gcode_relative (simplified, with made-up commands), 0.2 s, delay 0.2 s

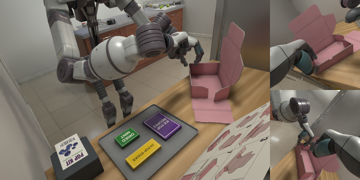R 738 -3 1073, 7 49 -87, -12 87 48, 0, tips 47 77 128, 30 52 79, 8 50 80. L 671 149 982, 15 8 -99, -83 -53 -17, 30, tips 21 -33 153, 29 -83 155, 5 -83 154. Base. Camera 1120 -558 1363, -68 49 -54, 65 75 -14

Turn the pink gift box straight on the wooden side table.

T1 G91 G1 X-0.1 Y0.0 Z0.1 A0.0 B0.2 C-0.1 S0.0
T2 G91 G1 X-0.1 Y-0.1 Z0.3 A-0.1 B0.0 C0.2 S29.6
